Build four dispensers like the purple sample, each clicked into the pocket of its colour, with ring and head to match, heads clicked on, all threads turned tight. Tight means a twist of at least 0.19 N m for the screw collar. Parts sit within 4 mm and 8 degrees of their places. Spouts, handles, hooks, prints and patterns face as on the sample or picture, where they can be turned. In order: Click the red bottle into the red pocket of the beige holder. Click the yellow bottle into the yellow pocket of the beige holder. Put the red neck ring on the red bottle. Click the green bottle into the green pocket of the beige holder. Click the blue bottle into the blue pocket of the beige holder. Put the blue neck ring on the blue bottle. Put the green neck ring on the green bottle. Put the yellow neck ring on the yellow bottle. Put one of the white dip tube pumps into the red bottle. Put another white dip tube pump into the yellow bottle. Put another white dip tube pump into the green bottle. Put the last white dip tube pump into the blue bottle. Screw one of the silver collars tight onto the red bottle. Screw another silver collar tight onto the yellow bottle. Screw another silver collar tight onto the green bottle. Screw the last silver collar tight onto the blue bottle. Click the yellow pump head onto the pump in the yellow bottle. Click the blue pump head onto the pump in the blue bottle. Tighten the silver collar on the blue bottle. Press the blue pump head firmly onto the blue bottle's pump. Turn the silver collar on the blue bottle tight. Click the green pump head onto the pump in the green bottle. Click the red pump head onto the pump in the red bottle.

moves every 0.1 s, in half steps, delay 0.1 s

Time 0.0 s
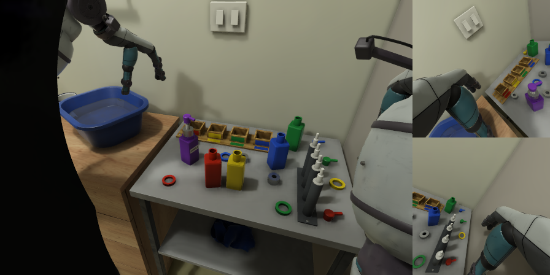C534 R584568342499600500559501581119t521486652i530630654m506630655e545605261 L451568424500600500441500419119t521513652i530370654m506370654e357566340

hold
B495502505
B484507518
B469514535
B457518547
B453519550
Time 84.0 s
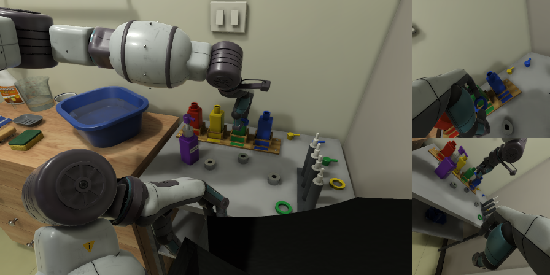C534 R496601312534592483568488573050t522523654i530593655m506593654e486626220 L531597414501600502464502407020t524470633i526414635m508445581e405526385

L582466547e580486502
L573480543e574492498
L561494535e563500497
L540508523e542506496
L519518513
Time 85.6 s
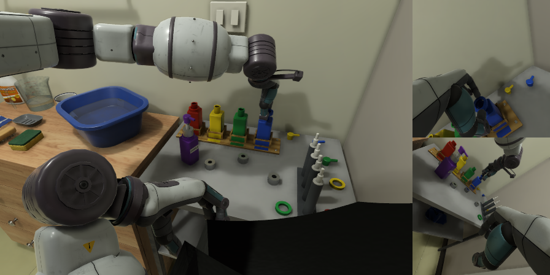C534 R496601312534592483568488573050t522523654i530593655m506593654e486626220 L549599425502600504464504407020t524470633i526414635m508445581e424528384

L500522500
L500514500
L500506500
hold
hold
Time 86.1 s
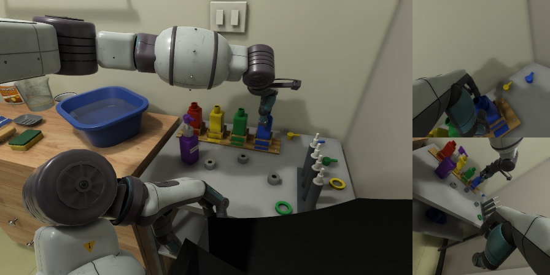C534 R496601312534592483568488573050t522523654i530593655m506593654e486626220 L549604425502600504464504407020t524470633i526414635m508445581e425531383

hold
Lt500499500i500502499
Lt500500501i500501500
Lt500501500i500499500
hold
Lt500502500i500499500
Lt500502500i500499500
Lt500504500i500497500
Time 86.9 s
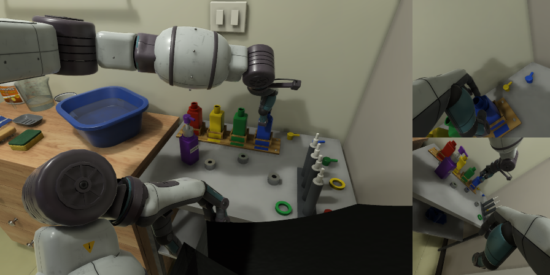C534 R496601312534592483568488573050t522523654i530593655m506593654e486626220 L549604425502600504464504407022t524471633i525412635m508445581e425531383

hold
Lt500503500
hold
hold
hold
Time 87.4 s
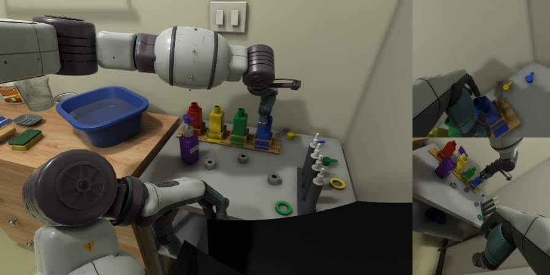C534 R496601312534592483568488573050t522523654i530593655m506593654e486626220 L549604425502600504464504407027t524475633i525410635m508445581e425531383

L500486500t501502500i500499500e499486503
L501472497e500478504
L512460488t500501500i499499500m500500503
L522466472t499499501i499499500m500501507
L533476444m500500508
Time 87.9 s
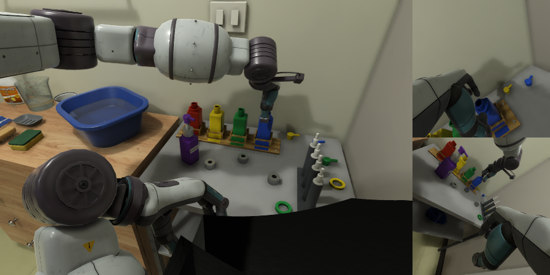C534 R495601312534592483568488573050t522523654i530593655m506593654e486626220 L550598423502600504464504407029t525477633i525409635m508445583e425528384

L538488418t500499500m500500507e533496495
L531502397m500500505e531502494
L517508390e522508496
L502516388m500500502e515516495
L494520390e513518494
